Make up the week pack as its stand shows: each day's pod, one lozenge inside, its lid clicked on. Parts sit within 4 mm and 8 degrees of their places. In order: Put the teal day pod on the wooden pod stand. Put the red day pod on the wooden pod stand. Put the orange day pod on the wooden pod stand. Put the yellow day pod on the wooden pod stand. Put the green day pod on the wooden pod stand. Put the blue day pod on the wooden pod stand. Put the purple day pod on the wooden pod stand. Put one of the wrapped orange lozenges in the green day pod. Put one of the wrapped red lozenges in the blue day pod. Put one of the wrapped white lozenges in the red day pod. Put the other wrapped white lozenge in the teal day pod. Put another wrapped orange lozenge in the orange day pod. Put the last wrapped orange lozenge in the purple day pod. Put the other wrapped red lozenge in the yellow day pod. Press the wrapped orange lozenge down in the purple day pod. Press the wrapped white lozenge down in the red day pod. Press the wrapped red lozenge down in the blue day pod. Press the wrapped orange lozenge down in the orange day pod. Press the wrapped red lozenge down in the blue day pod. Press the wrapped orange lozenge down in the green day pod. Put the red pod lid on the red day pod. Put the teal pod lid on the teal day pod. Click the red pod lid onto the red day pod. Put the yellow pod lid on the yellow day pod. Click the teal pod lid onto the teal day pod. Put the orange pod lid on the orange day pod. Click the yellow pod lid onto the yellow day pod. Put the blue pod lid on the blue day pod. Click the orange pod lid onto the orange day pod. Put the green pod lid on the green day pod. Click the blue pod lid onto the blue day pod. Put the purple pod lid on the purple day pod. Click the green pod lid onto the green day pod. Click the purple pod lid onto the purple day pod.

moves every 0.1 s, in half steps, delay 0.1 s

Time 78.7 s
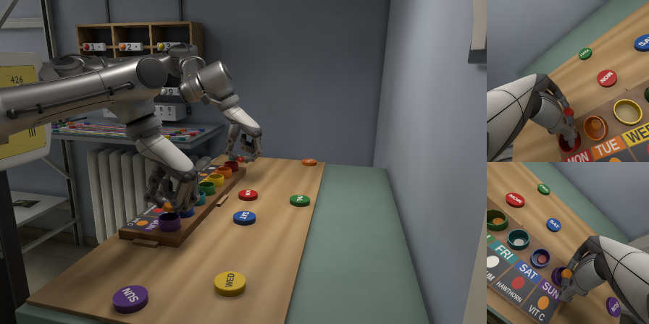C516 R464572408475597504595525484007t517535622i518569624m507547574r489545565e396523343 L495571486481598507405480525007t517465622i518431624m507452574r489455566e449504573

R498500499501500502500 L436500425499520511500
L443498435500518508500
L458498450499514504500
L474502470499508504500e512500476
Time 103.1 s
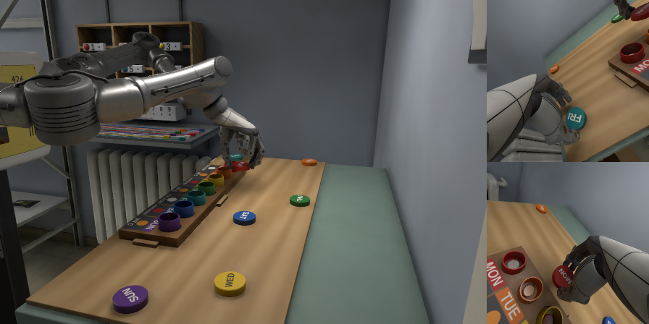C516 R498568481500600500599500510042t514521634i526580635m507579635r489545562e426521404 L495577548500600499404500528058t513486634i526412635m507412635r490456571e406494608

R471496592500520500500t501513498r500501498
R473498579499518498500t501513498
R478502559499512498500t500513498r500502499e498480570
R487508533500506500500t500513498e498484542
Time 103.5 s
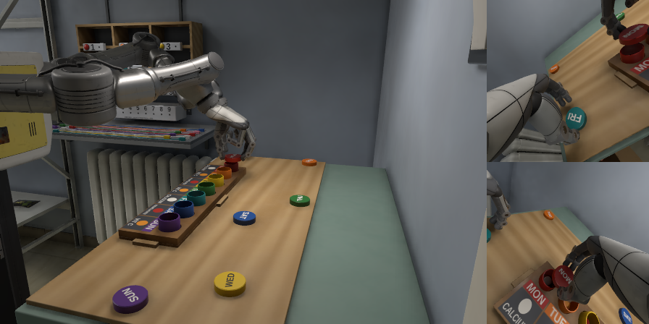C516 R493569499500600500600500497042t514521634i526580635m507579635r489546560e426516421 L495577548500600499404500528058t513486634i526412635m507412635r490456571e406494608

R495512512500504500500t500513498e499494523
R496508501t500513498e501498510
Rt500513498
R498498499t500513498
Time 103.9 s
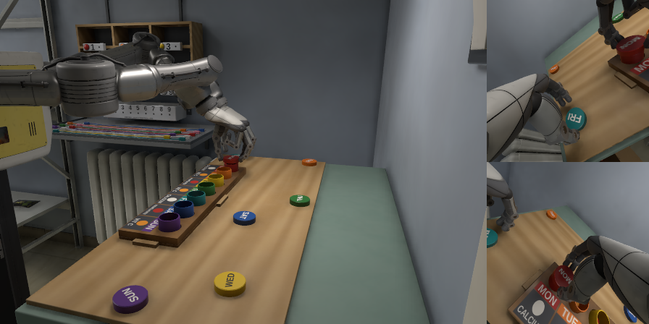C516 R492571500500600499600500495042t514521634i526580635m507579635r489547560e426515423 L495577547500600500404500528058t513486634i526412635m507412635r490456571e406494608

Rt500513498
Rt500513498 L496500499
R497500497t500513498 L496510499
R498502494t500513498e503496503 L498518501t500498500i500502500m500502500
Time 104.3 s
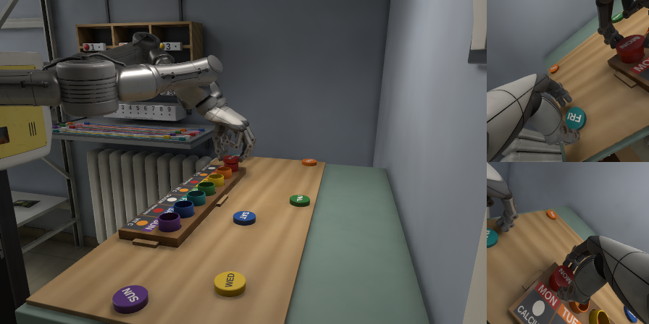C516 R492571500500600499600500495042t514521634i526580635m507579635r489547560e426515424 L494579548500600499404500528058t513486634i526412635m507412635r490456571e407494608

R499508496t500513498e501494504 L498518501t501495500i500505500m500505500
R498510499t500510498i500495499m500496499e499496504 L498514499i500505500e508502498
R496510499t500503500i500498500m500499500e500496506 L498510499t501496500i500505500m500505500e508510498
R498504499t500499500i500501500m500501500e498496509 L498502499t501496500i500505500m500505500
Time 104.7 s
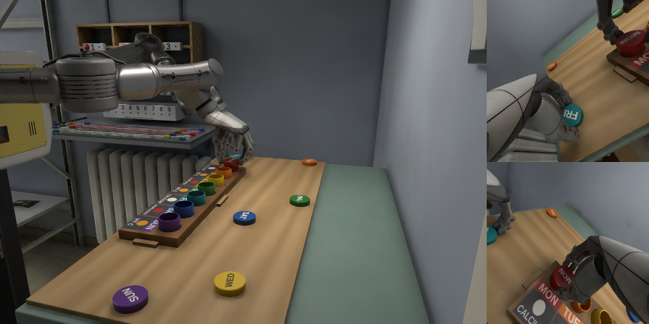C516 R492574500500600500600500496043t514521634i526580635m507579635r489547560e426514424 L495582548500600499404500529048t513482634i526417636m507417635r490456571e408495608

Re498496507 Li500505500m500505500
Ri500501500m500501500 Lt501496500i500505500m500505500
R498486499t500499500i500501500m500501500e498484507 Lt500501500i500500499m500505500
R493474498t500497500i500503500m500503500e497468505 Lt500497500i500502500m500501500
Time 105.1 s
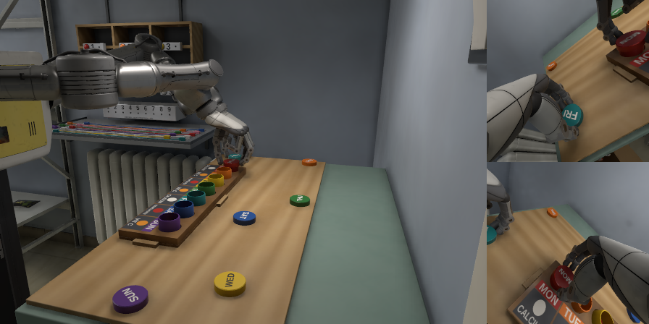C516 R492573500500600499600500495046t513519634i526581636m507581635r489547560e426511424 L495582548500600500404500528044t513481634i526421636m507421636r490456571e408495608

R482472501t499493500i500506500m500506500r500499503e497462503 Lt501491499i499504499m500502499r500500498
R467484501t499495500r500497506 Lt501486498i499507499m500504498r500500497
R457492502t500498500r500497507 Lt501486498m500505498r500500497
R457498502r500498507 Lt501486498i500508499m500506499r500500497
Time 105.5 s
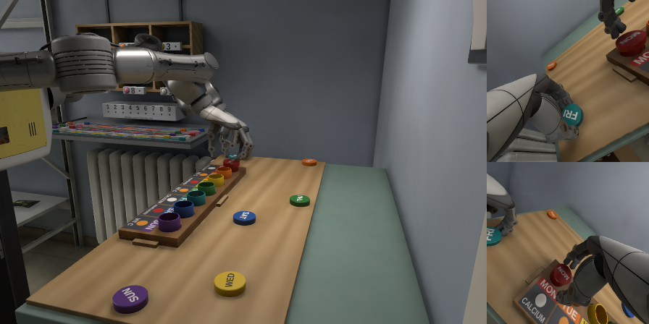C516 R487569501500600500600500495057t513514634i526587636m507587635r489544566e425505422 L494582548500600499404500528042t514480634i525421635m507422635r490456569e408495608

R471510502 Lt501486498m500506499r500500497
R487520500r500500503 Lt501486498r500500497
R496526499r500500502 Lt501486498r500500497
R498532499 Lt501486497r500499497
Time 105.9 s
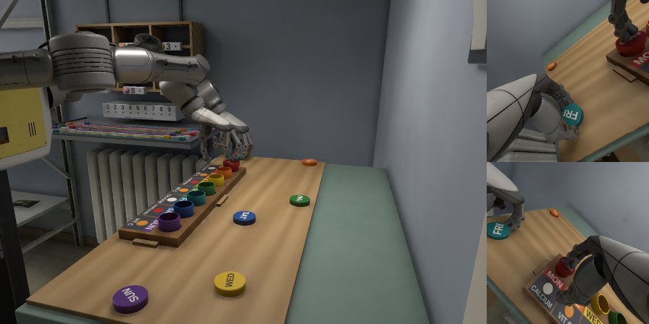C516 R483571501501600500600499495056t513515634i526587635m507587634r489543571e425505421 L494582548500600499404500528041t514479634i526421636m507422635r490456565e408495608

R498534499i499500500m500501501 Lt501486497r500499497
R498530499t500499500i499501501m500502502 Lt501486497r500499497
R498514499m500503502 Lt501487498
R497496497i500502501 L501498498t501487498r499499498
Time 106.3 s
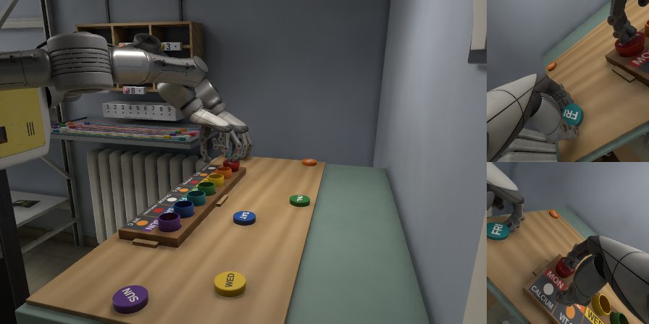C516 R483571501503600500600497495057t513514634i525587635m506587635r489543571e425505422 L494582548500600499404500528041t514479634i526421636m507422635r490455561e408496608

R497480484m501503502 L499486488t501487498
R500466465m501503501 L493472475502502499500t501486498r500498499
R500472435501504502500m500500499 L485456450502504499500t501486498
R503486410 L481448428500504500500t501486498r500499500
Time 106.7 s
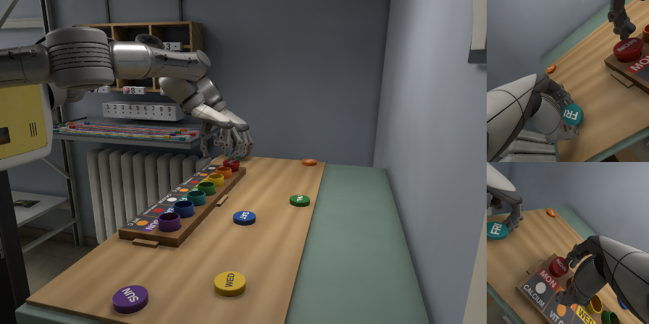C516 R484567494501600500600499494059t513514634i526589636m507589636r489543571e425501414 L494577542500600500405500530041t514480634i526422636m507422635r489453560e409495608

R506496394501506502500i500499500 L481448414500506500500t501486498
R509498389501506502500m500499500 L481452408500506500500t501486498
R509500389500506500500 L481464408500506500500t501486498
R508498391500506500500 L479478408500506500500t501486498e556512469
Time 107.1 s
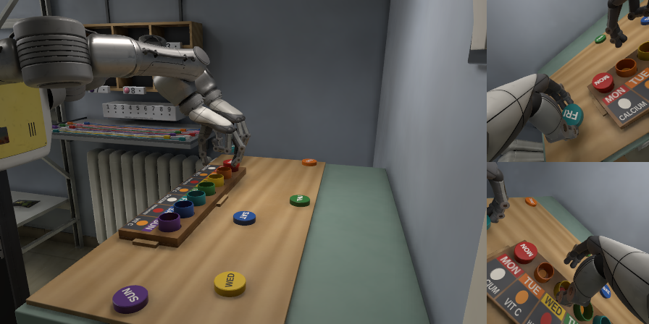C516 R486567470501600500600499490058t513514634i526588636m507588635r489543571e423500394 L490568523500600500406500534041t514480634i526422636m507422635r489453560e416497604

R507498390498506501500 L479490408500506500500t501486498
R508498387498506501500e477512421 L479496406500506500500
R509498389501506502500e473514422 L481498406500506500500
R507500390501506502500 L481498408500508500500
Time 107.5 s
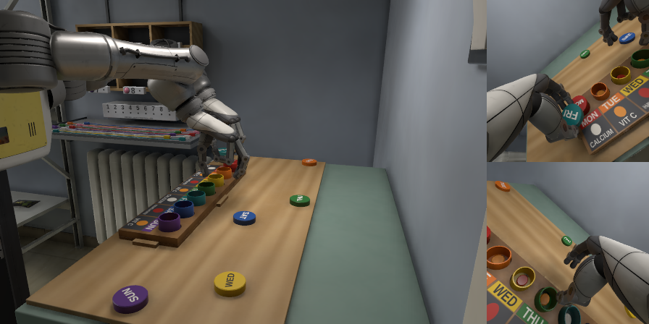C516 R488567446500600500599500486058t513514634i526588636m507588635r489543571e417501375 L486567502500600500407500538041t514480634i526422636m507422635r489453560e430501595

R507498390500506500500 L479498408498508501500
R507498390498506501500 L479498406498506501500
R507498390498506501500 L479498406500506500500
R506498388500506500500 L479498406500506500500
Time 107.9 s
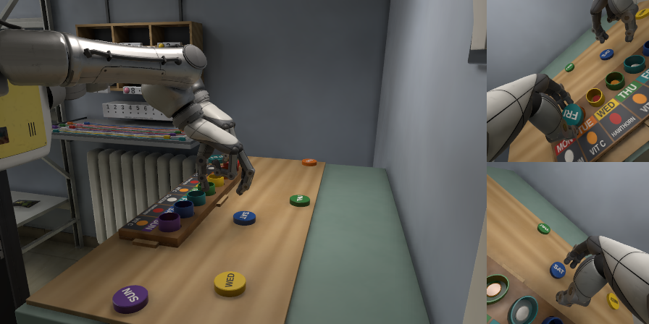C516 R491567421500600500598500481058t513514634i526588636m507588635r489543571e409501360 L482567482500600500409500542041t514480634i526422636m507422635r489453560e444506581

R507498390500506500500 L479498408500506500500e554514422
R507498390500506500500 L481498408499506498500e550510414
R507498390499506498500 L481498408499506498500
R507498390499506498500 L479498408500506500500
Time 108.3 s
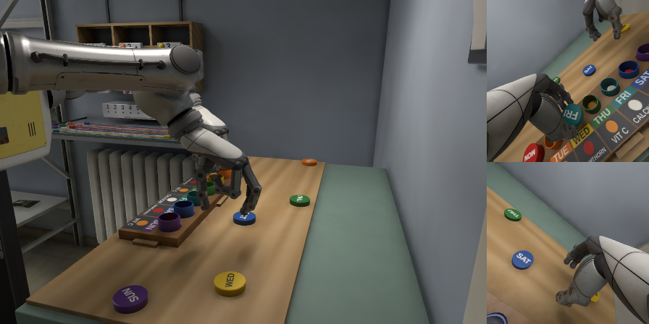C516 R493567397500600500597500477058t513514634i526588636m507588635r489543571e400503348 L478567462500600500411500546041t514480634i526422636m507422635r489453560e455509563

R507502390500506500500 L480498410500506500500
R508508391500506500500 L481500414498506499500
R506528407500506500500 L483504430498506499500e518510428
R505542426 L487508450
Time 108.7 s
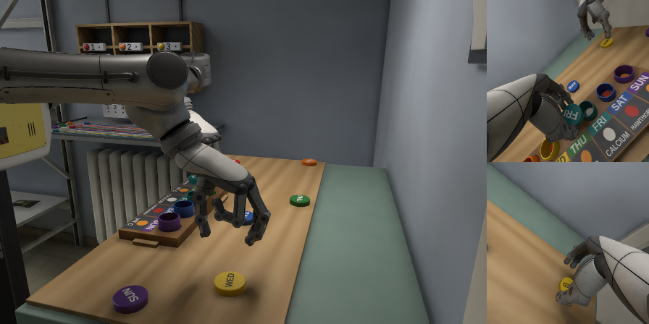C516 R495570374500600500596500473058t513514634i526588636m507588635r489543571e393506341 L475567443500600500414500550041t514480634i526422636m507422635r489453560e461511546

R502542456 L492514473
R499530484499502498500 L495518491
R498514499 L498512501
hold
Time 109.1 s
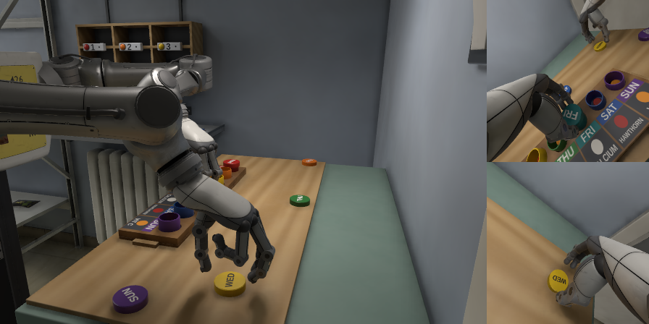C516 R496577367500600500596500472058t513514634i526588636m507588635r489543571e392510339 L474571439500600500414500551041t514480634i526422636m507422635r489453560e462514542

hold
hold
hold
L499498502
R501498504 L499498504
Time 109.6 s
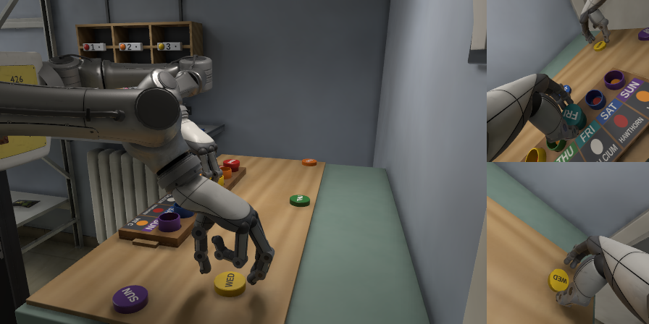C516 R496577367500600500596500472058t513514634i526588636m507588635r489543571e392510339 L474571439500600499414500551041t514480634i526422636m507422635r489453560e462514542

hold
hold
hold
R496510501 L502502501
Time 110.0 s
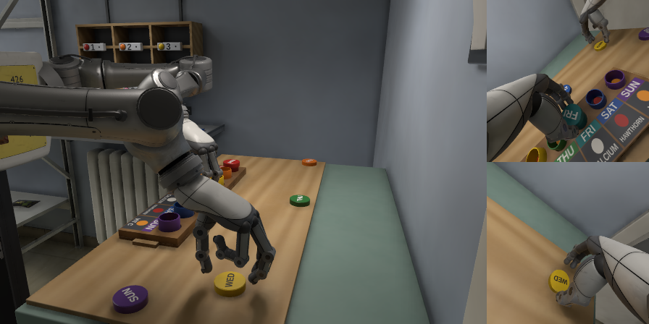C516 R496577368500600500596500472058t513514634i526588636m507588635r489543571e392510340 L474571439500600499414500551041t514480634i526422636m507422635r489453560e462514542

R496522501t500502500i500498500m500498500 L504504501
R496524501t501505500i500495500m500495500 L502510501
R496516501i500495500m500495500 L498512501t502490498i498506499m500504499
R497508503t501504500i500495500m500495500 L496510501t501496500i499502500m500501500
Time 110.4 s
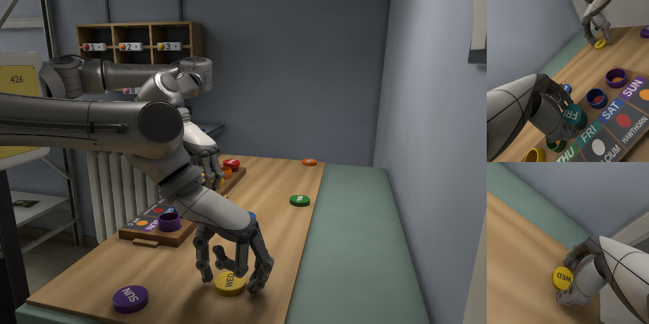C516 R496582368500600500596500472050t513517634i526584636m507584635r489543571e392513340 L475573439500600500414500551041t514480634i526421636m507422635r489453560e462515542

R499502502t501504500i500495500m500495500 L498506501t500501500i500499500m500499500
R498500501t501504500i500494500m500495500
Rt501504500i500494500m500495500 L499498502i501499500m500499500
Rt500501500i500499500m500499500 L499486502t500501500i500499500m500499500
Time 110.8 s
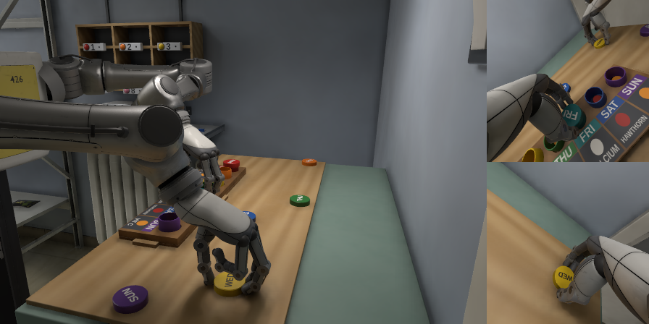C516 R496582368500600500596500472044t513519634i526579636m507579636r489543571e393513340 L475574439500600499414500551045t513482634i526420636m507421636r489453560e462516542

Rt501507499i500497499m500498499r500500499 L496474501t500503500i500497500m500497500
Rt501512498i499495499m500496499r500500497 L483476507t499506500i500493500m500493500r500501503
Rt501515497i499494498m500495498 L471486515t499504500m500493500r500503507
Rt501515498i499494499r500500497 L463494521t500502500i499496500r500503507
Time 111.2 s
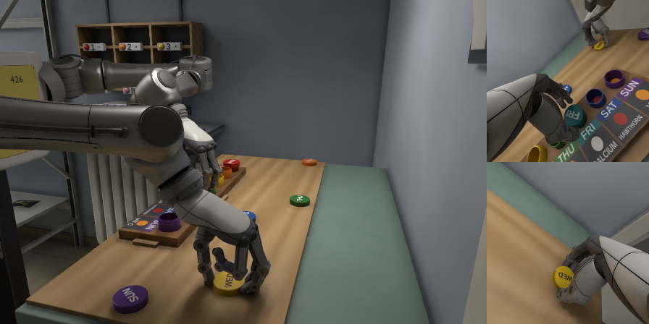C516 R495582368500600500596500472042t514520634i526578635m507578635r489543569e393513340 L472569441500600499414501551055t513486634i526414636m507414636r489455563e462514543

Rt501515498i499492499m500494499r500500497 L463500521r500502507e497494511
Rt501514498m500494499r500500497 L475510514e500502506
Rt501514498r500500497 L491520505r500500503
Rt501514497m500493498r500501497 L496528501t500499500
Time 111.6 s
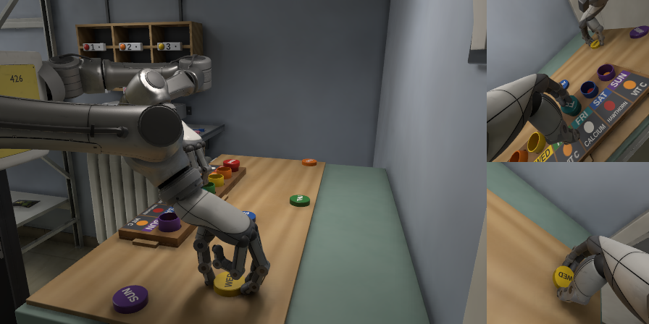C516 R495582368500600500596500472042t514520634i526578636m507578635r489543565e393513340 L467571444501600499414501551056t513486634i525413636m507413635r489457570e462514545

Rt501514497r500501497 L497534503
Rt501514497r500501497 L497536503
R501498502t501514498 L497532503506500507500t500501500i501498500m500498501
R501488512t501514498r500501498 L497518503
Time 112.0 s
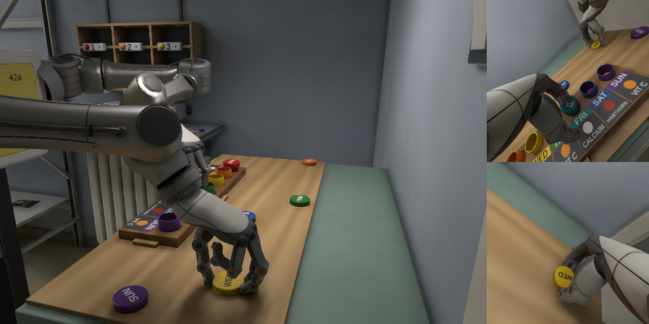C516 R495582368500600500596500472042t514520634i526578636m507578635r489545562e393513340 L467572444504600497414505550056t513486634i525413635m507413634r489456571e462516546

R500474527500498500500t501514498 L499500504i501498501
R494458552500496500500t501514497r500502499 L507482510i501498501m500498502
R488446572500494500500t501514497 L516468520504498505500
R486442587498494501500t501514497 L535470540501496502500
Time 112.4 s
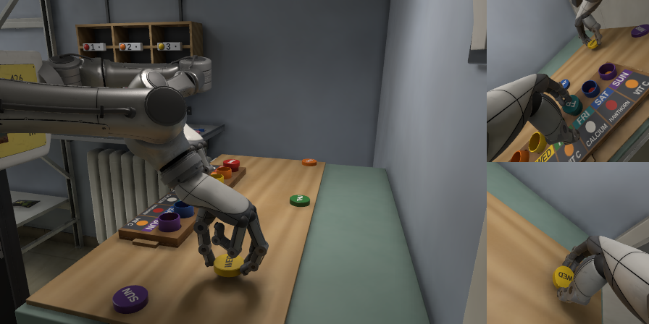C516 R495575378501600500597500474042t514520634i526578636m507578635r489547560e394508342 L469568446500600500413500550059t512486634i526411636m507411636r489456571e461513547

R485448596498494501500t501514498 L552486558500494500500i499501500m500501500e482482559
R488466600501494502500t501514498 L567496570500492500500m500501499e477486563
R489482597501494502500t501514498 L574498574500490500500e475492564
R488492595500492500500t501514498 L575498576500490500500e473492558
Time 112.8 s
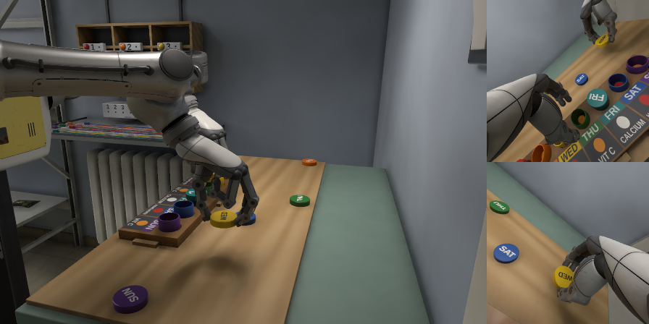C516 R492567399500600500598500478042t514520634i526578636m507578635r489547560e400503348 L483567460500600500411500545058t512486634i525412636m507412635r489456571e456509561

R487498596500492500500t501514498 L572500575500490500500
R485498596501492502500t501514498 L572498575500490500500
R487498596500494500500t501514498 L572498575502490499500
R487498596502494499500t501514498 L574498574501490498500
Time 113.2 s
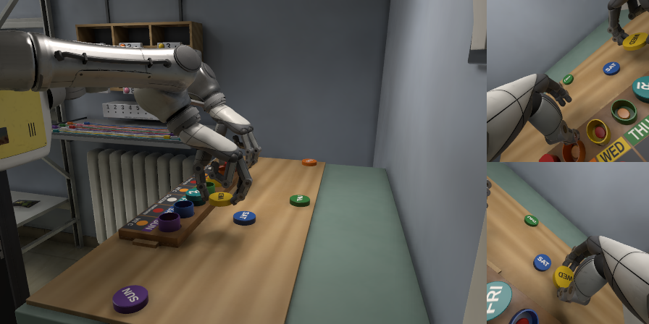C516 R489567420500600499599500484042t514520634i526578636m507578635r489547560e408502358 L499567477499600500408499538058t512487634i525412636m507412635r489456571e450508573

R486500594502494499500t501514498 L573498572499490498500
R486498594500492500500t501514497 L571498573499490498500e485494521
R486498594500492500500t501514497 L571498573499490498500e488492516
R486498594502494499500t501514498 L571496573499492498500
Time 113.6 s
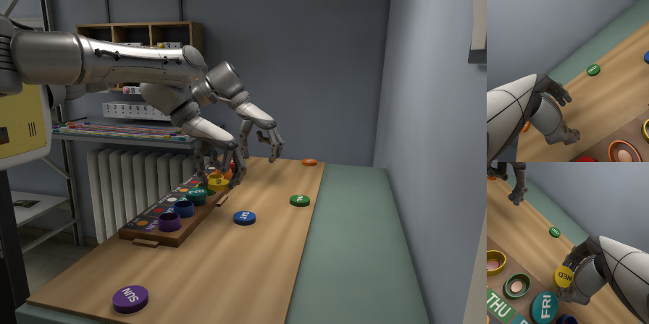C516 R487567441500600499599500489042t514520634i526578636m507578635r489547560e415501371 L516567493500600499405500531058t512487634i525412636m507412635r489456571e446506579

R486498594502494499500t500514498 L573498572502492499500
R485498592500494500500t500514498 L573498572502490499500
R487498589500494500500t501514498 L571496573501490498500
R488502572502494499500t500514498 L571496573501490498500
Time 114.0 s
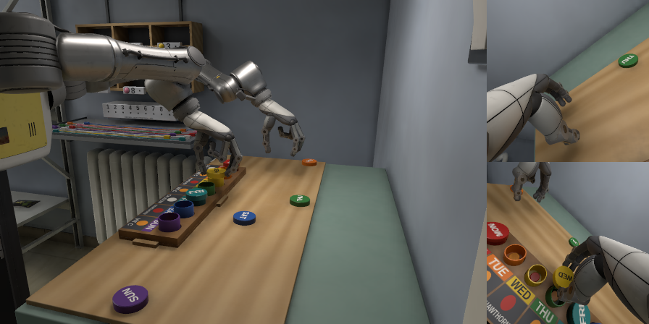C516 R484567462500600500600500494042t514520634i526578636m507578635r489547560e421501385 L532567510499600500403499525058t512487634i525412636m507412635r489456571e445506580

R491510553t500514498 L571498573499490498500e511504486
R494514529499498498500t500514498 L570502569499490498500
R497516509499498498500t500514497 L570508567501490498500
R498510501t500514497 L559528560501492498500
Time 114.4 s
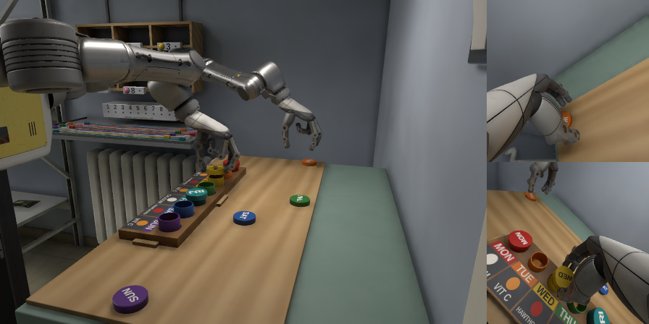C516 R483570470500600500600500496042t514520634i526578636m507578635r489547560e423502392 L549568526499600499402499518058t512487634i525412636m507412635r489456571e447508577

Rt500514497 L545544545501494498500
Rt500514498 L524542526
R496498499t500514498 L509528510
Rt500514498 L500514500
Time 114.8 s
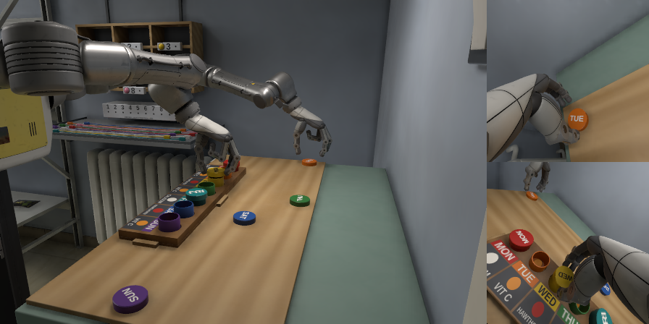C516 R483571470500600500600500496042t514520634i526578636m507578635r489547560e423503392 L556577533500600499401500515058t512487634i525412636m507412635r489456571e450513574

Rt500514498
Rt500514498 L495498497
Rt500514498
Rt500514498
Rt500514498
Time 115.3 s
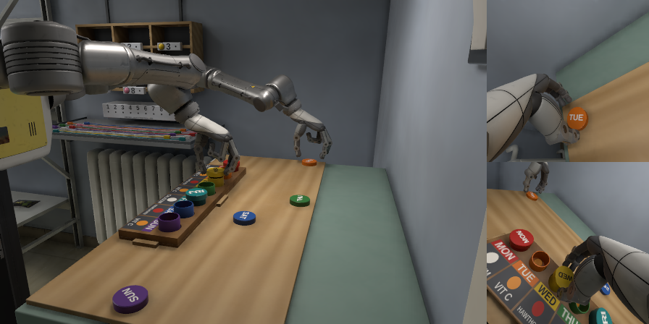C516 R483571470500600500600500496042t514520634i526578636m507578635r489547560e423503392 L556577533500600500401500515058t512487634i525412636m507412635r489456571e450514574

R497498497t500514497 L496496495
R496498495t500514497 L494496493
Rt500514497 L494496495
Rt500514498
Rt500514498
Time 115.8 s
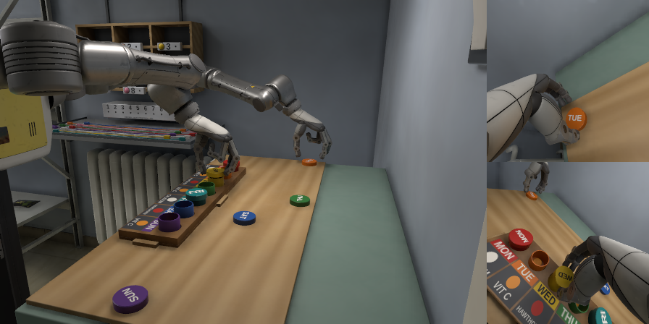C516 R483571469500600500600500496042t514520634i526578636m507578635r489547560e423503391 L556577532500600500401500515058t512487634i525412636m507412635r489456571e450514574

Rt500514498
R498500499t500514498 L498502499
R498502499t500514498 L496514499
R498506499t500514498 L494522500t500497500i500503500m500503500
R498510501t500514498 L496520499t501495500i500505500m500505500
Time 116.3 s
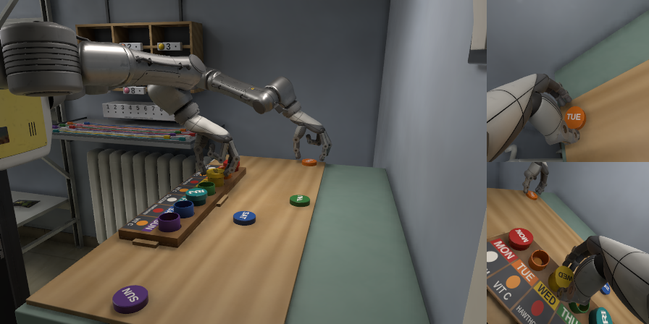C516 R483572469500600500600500496042t514520634i526578636m507578635r489547560e423503391 L555580533500600500401500515057t513486634i525412636m507412635r489456571e450515574

R498512501t500508499i500496499m500497499 L498512499
R498508499t500501500i500499500m500499500 L498504499t501496500i500505500m500505500
R496502499t500499500i500501500m500501500 Lt501496500i500506500m500505500
R496500499 L496498499i500506500m500505500
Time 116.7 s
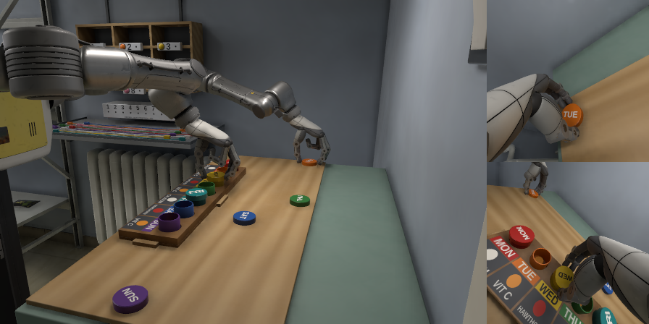C516 R483574469500600500600500496044t513518634i526579636m507579635r489547560e423504391 L555582532500600500401500515046t513481634i525419636m507419635r489456571e450516574

R498494499t500499500i500501500m500501500 Lt501496500i500506500m500505500
R498480499i500501500m500501500 Lt500501500i500501500m500501500
R489472499t499496500i500505500m500505500 Lt500494499i500504499m500501499
R475478501t499494500i500508500m500508500r500498505 Lt501489498i500506499m500503499r500500497
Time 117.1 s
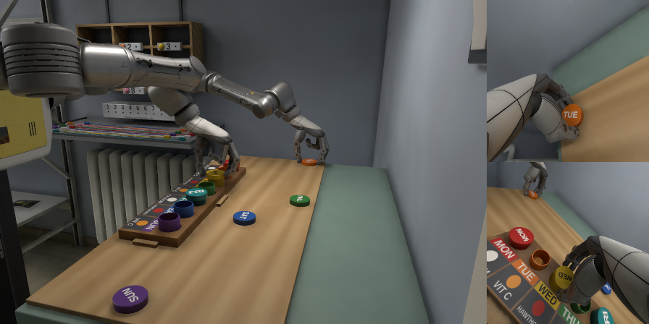C516 R483571470500600500600500496048t513517634i526581636m507581635r489547560e423502391 L555582532500600500401500515044t513481634i526420636m507421635r489456571e450516574

R463488501t499496500 Lt501485497i499508498m500505498
R456496500t500499500m500503500r500499506 Lt501486498r500500497
R463504501t500501500r500499506 Lt501487498i499509499m500507499r500500497
R479514500r500499505 Lt501487498i499509499m500506499r500500497
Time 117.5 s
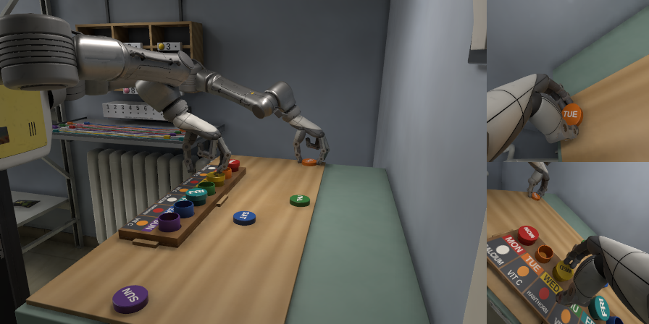C516 R475570470501600500600499496058t512513634i526588636m507587635r489545567e422500389 L555582533500600500401500515042t514479634i526421636m507421635r489456567e450516574

R491522498t500501500r500499504e503512503 L493492496t501487498r500499497e504494493
R496528499e503524503 L484480488t501486498r500499497
R496534499i499499500e506534507 L469466478t501486498r500499497
R495534497e506530507 L450458465501502502500t501486498r500499497
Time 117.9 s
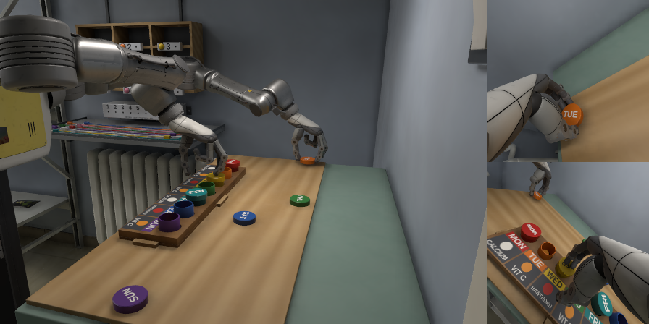C516 R474572470504600500600496496057t513514634i526588635m507587634r489544571e422502389 L551578530501600500401501515042t514479634i526421636m507422635r489455563e448513576

R495526497t500499500i499500500m500502501 L436450454501504502500t501486497
R495512497m500502502 L426450447500506500500t501486497r500499498
R498494494 L421456444500506500500t501486497r500499499
R504476486i500500501 L418470443499504502500t501486498
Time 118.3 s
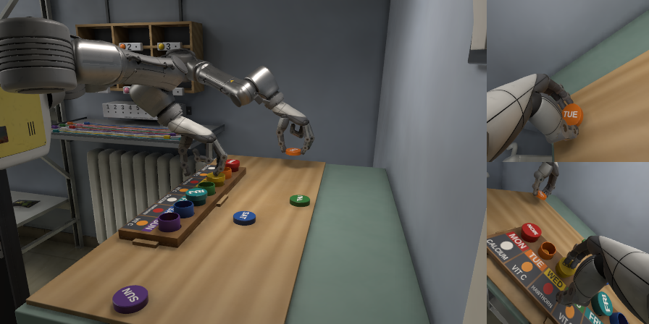C516 R474571470503600500600497496058t512514634i525588635m507587635r489544571e422501389 L536569520501600500402501519041t514479634i526421636m507422635r489454560e443507583

R514468471m500502501 L416482441499504502500t501487498
R526476448m500500499 L415490444501506502500t501487498e495488504
R538490430501498502500 L415496444501506502500t501486498
R547496417 L416498441499506502500t501486498i499508498
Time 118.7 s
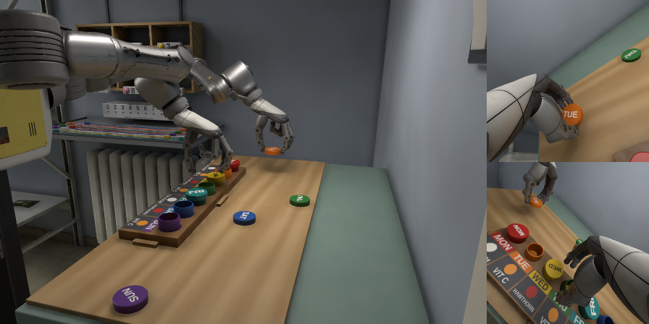C516 R480567460500600500600500497059t512513634i525588636m507589635r489544571e420500381 L519567507501600500402501522042t514479634i526421636m507422635r489454560e441505585

R549498413500498500500 L418498443499506502500t501486498
R551498412 L417498443t501486498
R551502412500498500500 L417498443500504500500t501486498
R550506414 L419498445500506500500t501486498e514500483
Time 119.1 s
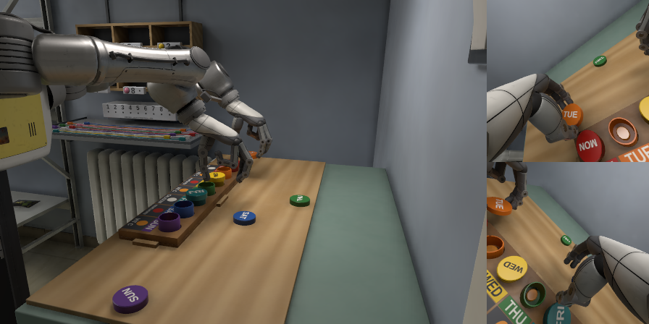C516 R492567441499600500600501498059t512513634i525588636m507589635r489544571e416503371 L501567495501600500403501525041t514480634i526421636m507422635r489454560e441506584

R545518420 L427502449501506502500t501486498
R537538435499498498500 L440506459t501486498
R524546455 L459512473501502502500t501486498
R510536478 L479518485t501486498
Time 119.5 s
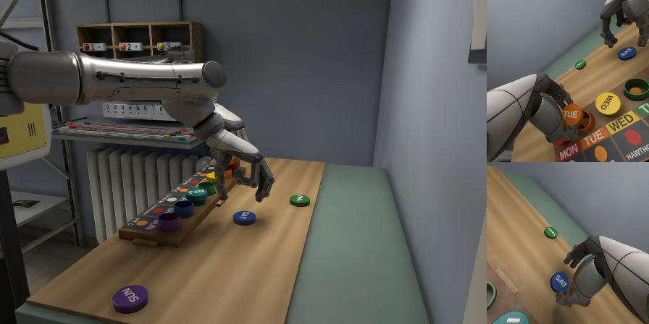C516 R501574427499600500600501499059t512513634i525588636m507589635r489544571e414509366 L489568486500600500404500528041t514480634i526421635m507422635r489454560e444507581

R502520493 L490516495t501486498
R498506499 Lt501486498
R496500499 Lt501486497
Lt501486497
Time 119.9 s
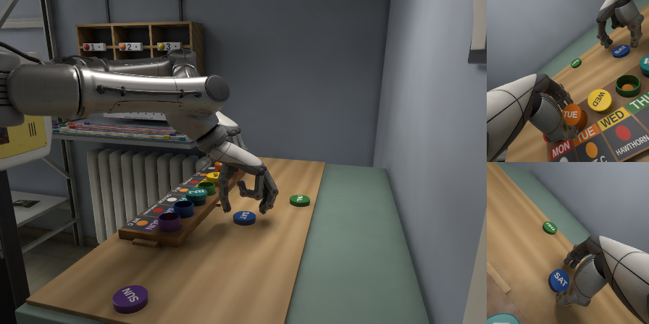C516 R501577426500600499600500499059t512513634i525588636m507589635r489544571e414511366 L488571486500600500404500528041t514480634i526421635m507422635r489454560e445508580

Lt501486497
Lt501486498
Lt501486498
L498498501t501486498
Lt501486498
